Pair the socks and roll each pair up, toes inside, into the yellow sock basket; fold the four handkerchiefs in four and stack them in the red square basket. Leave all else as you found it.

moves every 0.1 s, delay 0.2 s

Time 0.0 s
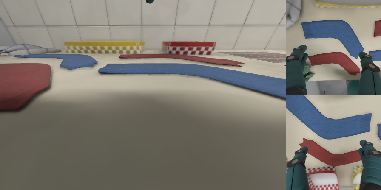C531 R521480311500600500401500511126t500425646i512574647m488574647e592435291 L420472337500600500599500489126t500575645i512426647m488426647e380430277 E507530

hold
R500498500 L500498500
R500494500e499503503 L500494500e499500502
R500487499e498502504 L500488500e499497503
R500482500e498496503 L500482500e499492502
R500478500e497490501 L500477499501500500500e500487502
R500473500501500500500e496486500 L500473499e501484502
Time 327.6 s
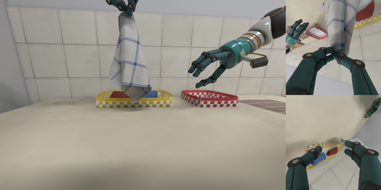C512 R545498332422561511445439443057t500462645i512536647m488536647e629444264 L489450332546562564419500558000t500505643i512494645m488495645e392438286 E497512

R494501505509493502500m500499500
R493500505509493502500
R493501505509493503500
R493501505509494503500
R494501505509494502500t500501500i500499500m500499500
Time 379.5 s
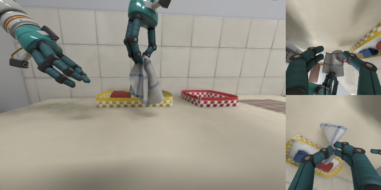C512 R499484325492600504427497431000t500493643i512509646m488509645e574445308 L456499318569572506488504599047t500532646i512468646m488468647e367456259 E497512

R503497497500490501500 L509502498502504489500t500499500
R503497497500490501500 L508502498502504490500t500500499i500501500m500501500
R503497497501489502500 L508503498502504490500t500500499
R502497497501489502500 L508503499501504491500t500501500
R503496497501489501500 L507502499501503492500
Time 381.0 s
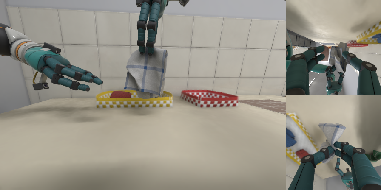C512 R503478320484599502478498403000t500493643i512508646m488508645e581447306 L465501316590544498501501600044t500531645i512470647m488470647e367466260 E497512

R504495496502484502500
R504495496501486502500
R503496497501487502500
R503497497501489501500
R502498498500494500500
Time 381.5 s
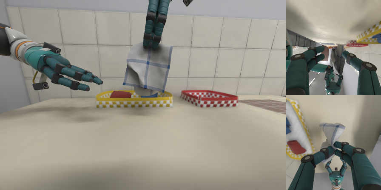C512 R505476318480598499504500400000t500493643i512508646m488508645e584448306 L465501316590545498501501600044t500531645i512470647m488470647e367466260 E497512

R500499499500498500500
hold
hold
hold
hold
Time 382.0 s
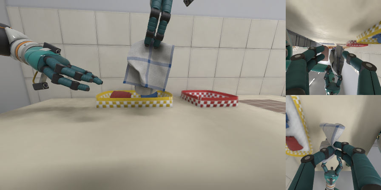C512 R505475318479598499513501401000t500493643i512508646m488508645e585448306 L465501316590545498501501600044t500531645i512470647m488470647e367466260 E497512

hold
L506499501500500496500t500498500i500501500m500501500
L512498504500500491500t500495499i500504499m500504499
L514498505500500489500t500499500i500501500m500501500
L514498505500500489500t500496499i500503499m500503499
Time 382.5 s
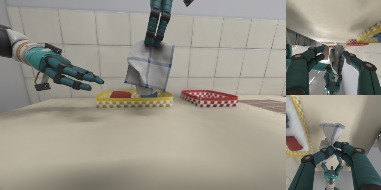C512 R505475318479598499512501401000t500493643i512508646m488508645e585448306 L466501317591541498501501600043t500530645i512470647m488470647e367467260 E497512

L514498505500500489500t500498501i500502501m500502501
L514498505500500489500t500499500i500501500m500501500
L514498505500500490500t500496500i500504500m500503500
L515498505500500490500t500496500i500505500m500505500
L516499503500500492500
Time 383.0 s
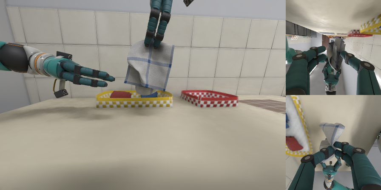C512 R505475318479598499512501401000t500493643i512508646m488508645e585448306 L474499319598522498502501600037t500527645i512473646m488473646e369478264 E497512

L517499501500499495500t500499500i500501500m500501500
L517499501500499497500t500495499i500503499m500503499
L517499500500500497500t500499500i500501500m500501500
L517499500500500497500t500496499i500503499m500503499
L516500500500500497500t500500501i500499500m500499500
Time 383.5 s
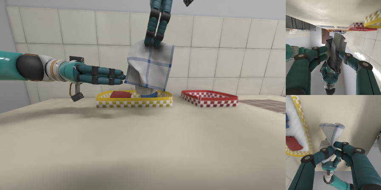C512 R505475318479598499512501401000t500493643i512508646m488508645e585448306 L483499321599511498502501600026t500521645i512478646m488478646e373486268 E497512

L510500500t500497500i500502500m500502500
L504500500t500501501i500499501m500499501
Lt500497499i500503500m500503500
Lt500502500i500501500m500501500
Lt500496500i500503500m500503500
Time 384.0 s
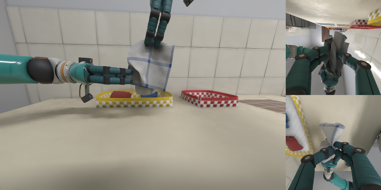C512 R505475318479598499512501401000t500493643i512508646m488508645e585448306 L488498321600507498502501600024t500520645i512479646m488479646e377490271 E497512

L500498500i500504501m500504501
L501497500
Lt500496500i500505500m500505500
Lt500496501i500506500m500506500
Lt500496500i500506499m500506499
Lt500495500i500506500m500506500
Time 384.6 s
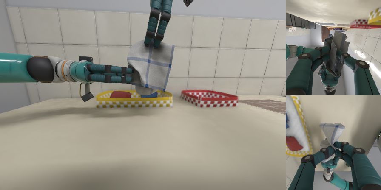C512 R505475318479598499512501401000t500493643i512508646m488508645e585448306 L489497321600508498502501600014t500515645i512484647m488484647e377489271 E497512

Lt500494500i500505500m500505500
R503500500500500503500 L500497500500500504500i500505500m500505500
R505500500500501506500 L499493500500500508500t500495500i500505500m500505500
R508500501499502509500 L499489500500500512500t500495500i500506500m500505500
R509500501499502511500 L499487499500500515500t500495500i500505500m500505500
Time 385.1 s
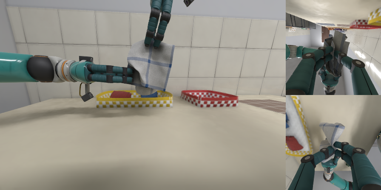C512 R506475318478598499512501401000t500493643i512508646m488508645e586449305 L489497321600510498502501600000t500508646i512492647m488492647e376488271 E497512

R510500501499502512500 L498486499500500517500t500498499i500502499m500502499
R511500500498503513500 L498485500500500518500t500491496i500507497m500507497
R511500500498503513500 L498484500500501518500t500486493i500511495m500511495
R511500501499503513500 L498484500501501518500t500484492i500513494m500513494
R510500501499502513500e527509482 L498485500501500518500
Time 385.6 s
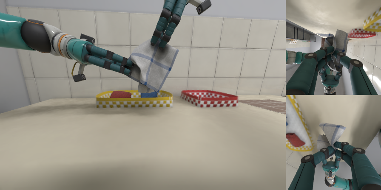C512 R510475318459591498508501400000t500493643i512508646m488508645e598455300 L488491320593536498501501600000t500506646i512494647m488494647e376468275 E497512

R510500500499502512500e525509482 L498486500500500517500
R509500500499502510500e519509485 L498488500500500515500
R507500500499502508500e516509487 L498490500500500512500
R505500500499501505500t500507497i500493497m500493497e510503491 L499494500500500507500
Rt500499500i500499499m500499499e504501496 L499498500500500503500
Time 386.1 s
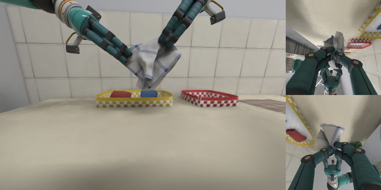C512 R515474318440580499503501400000t500493643i512508646m488508645e611460292 L486483321578562498501501600000t500505646i512496647m488495647e380451279 E497512

R502499500500500501500t500492502i500506501m500506501
Ri500506502m500506502
R502500500t500487503i500512502m500512502
Rt500495501i500504501m500504501
R503500500t500491500i500510500m500510500
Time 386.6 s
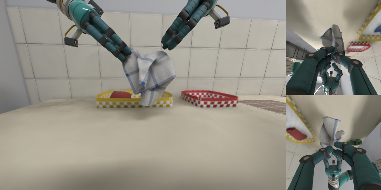C512 R516478316436577499501500400006t500488644i512511646m488511646e614466286 L486486319574568498502501600000t500505646i512496647m488495647e381452279 E497512

R506500501t500498500i500502500m500502500
R512501501500501501500t500492500i500508500m500508500 L501496499500500503500
R518502501500502502500t500498500i500502500m500502500 L501492499500500506500
R523504501500502502500t500494500i500507500m500507500 L502487498501500510500
R525504502500502503500t500498500i500502500m500502500 L502484498501499512500
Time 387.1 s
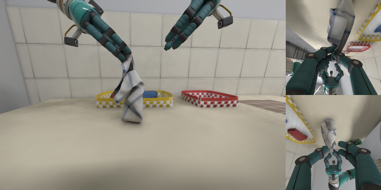C512 R519478316435576500501500400025t500478646i512520647m488520647e616466284 L486486319573568498502501600000t500505646i512496647m488495647e382452279 E497512

R526505502500502503500t500494500i500506500m500506500 L502482498501499513500
R526505502500502503500t500498500i500502500m500502500e519495473 L502481498501500514500
R525506501500502503500t500495500i500506500m500506500 L503480498501500515500
R523508501500503503500t500496500 L503480497501500515500
R518514501500502503500 L503480497501500515500
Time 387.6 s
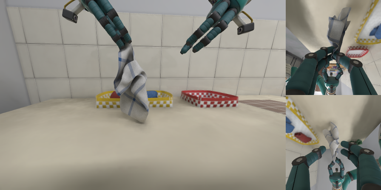C512 R532480317431573502497501400038t500472646i512527647m488527647e626465271 L486477318557582500501499600000t500505646i512496647m488495647e389442282 E497512

R512519500500501504500 L502481498501499515500e525474504
R508524500500502505500 L502482498501499514500
R506526500501502505500 L503483498501500512500
R505528499500501506500e506498485 L503486498501500511500
R504527499500501506500e505498487 L501488499501500510500
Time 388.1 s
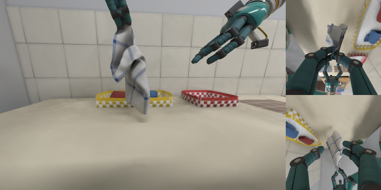C512 R540485320426567505494500400046t500468646i512531647m488531647e632460262 L487463318533594502500498600000t500504646i512496647m488495647e403425286 E497512

R503518500e503501493 L501493499500500506500
R501507500500501501500e501503498
L500500500
hold
hold
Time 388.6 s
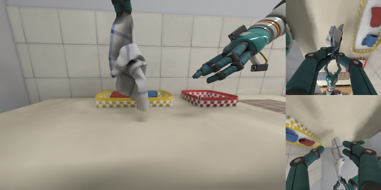C512 R542495320422562507492500400046t500468646i512531647m488531647e634460257 L488458318520598503500497600000t500504646i512496646m488495647e410420287 E497512

hold
hold
hold
hold
hold
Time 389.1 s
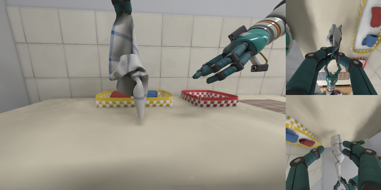C512 R542495320422562507491500400046t500468646i512531647m488531647e634460257 L488458318520598503500497600000t500504646i512496646m488495647e410420287 E497512

hold
hold
hold
hold
hold
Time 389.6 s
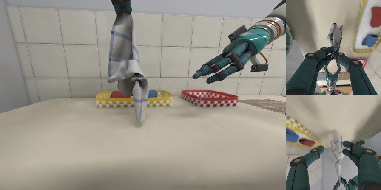C512 R542495320422562507491500400046t500468646i512531647m488531647e634460257 L488458318520598503500497600000t500504646i512496646m488495647e410420287 E497512

hold
hold
hold
hold
hold
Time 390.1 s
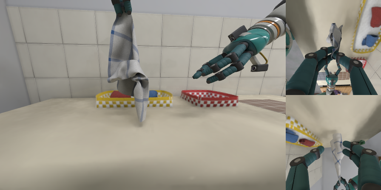C512 R542495320422562507491500400046t500468646i512531647m488531647e634460257 L488458318520598503500497600000t500504646i512496646m488495647e410420287 E497512

hold
hold
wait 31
L500499500502507501500
L500498501503515501500
L501499501504518501500
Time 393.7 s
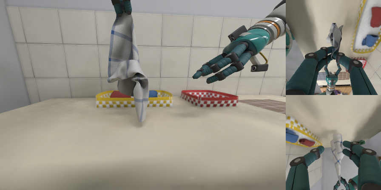C512 R542495320422562507491500400046t500468646i512531647m488531647e634460257 L488458318520598503501497600000t500504646i512496646m488495647e410420287 E497512

L500499501504518502500
L500499501504518502500
L501499501503517501500
L501499500503517501500
L500498500504518502500
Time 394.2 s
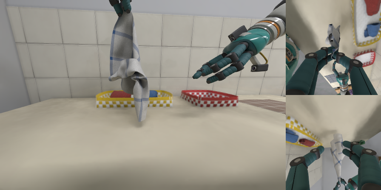C512 R542495320422562507491500400046t500468646i512531647m488531647e634460257 L488458318518598504531491595000t500504646i512497646m488495647e412422289 E497512

L500499501504518502500
L501499501504518501500
L500499501503518501500e501500501
L500498500503518501500
L501498500504518501500
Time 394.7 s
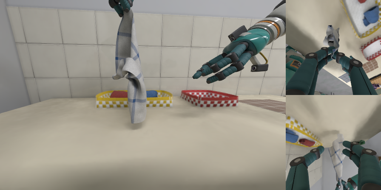C512 R542495320422562507491500400046t500468646i512531647m488531647e634460257 L488457319517598504560486579000t500504646i512497646m488495647e413423290 E497512

L501499501504517502500
L500499501504517502500
L500499500504518501500
L500499500503518501500
L501499501503518502500
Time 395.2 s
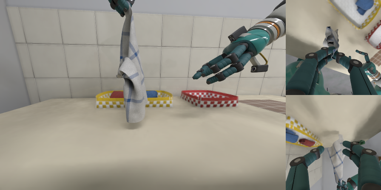C512 R542495320422562507491500400046t500468646i512531647m488531647e634461257 L488457319516599505582484554000t500504646i512498646m488495647e414424291 E497512

L501499501503518502500
L500499501503518501500
R498500499 L500499501503517501500
R496501499500500501500 L500499501503518502500
R495502498501500502500 L501499500503518502500
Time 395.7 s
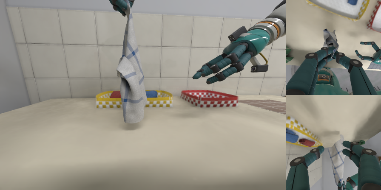C512 R542495319422562507491500400046t500468646i512531647m488531647e634460257 L488456319515599506596484523000t500504646i512498646m488495647e414426293 E497512

R495503497501500503500 L501500500503518502500
R494502497500500503500 L500500500503518502500e501500500
R492502497500500503500 L500499501502518501500
R492502497500500503500 L500498501502518501500
R492503497500500503500 L501499501503518502500
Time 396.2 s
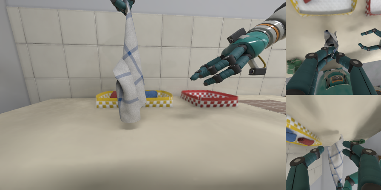C512 R539496318419559507491500400046t500468646i512531647m488531647e635462257 L488456320514599507598487489000t500504646i512498646m488495647e416427294 E497512

R492503497500500503500 L501500501503517502500
R492503497500500503500 L500500500503517502500e500496498
R493503497501500502500 L500499500503518502500e499492495
R493503497501500502500 L500499501503518502500
R493503497500500502500 L500499501502518501500
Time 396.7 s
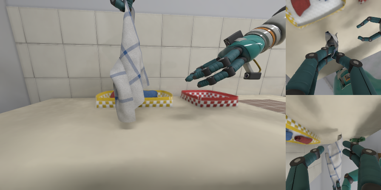C512 R535497317416554507491500400046t500468646i512531647m488531647e635465258 L489455320513599507590491457000t500504646i512498646m488495647e417427294 E497512

R493502498500500503500 L500499501502518501500
R494502498 L500499501503518502500
R496502498500500502500 L501499500503516502500
L501500500502510501500
hold
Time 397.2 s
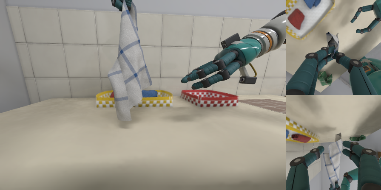C512 R531499315414551507492500400046t500468646i512531647m488531647e635467258 L489454320513599507571496429000t500504646i512498646m488495647e417427294 E497512

L500500500500501500500
hold
hold
hold
hold
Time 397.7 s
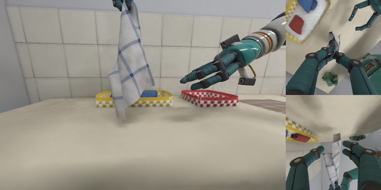C512 R531499315414550507491500400046t500468646i512531647m488531647e635468258 L489454321513599508564498423000t500504646i512498646m488495647e418427295 E497512

hold
hold
hold
hold
hold
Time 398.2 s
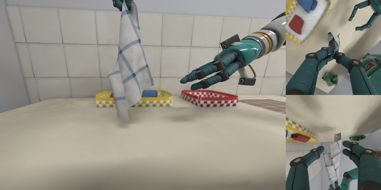C512 R531499315414550507491500400046t500468646i512531647m488531647e635468258 L489454321513599508564498423000t500504646i512498646m488495647e418427295 E497512

hold
hold
hold
hold
hold
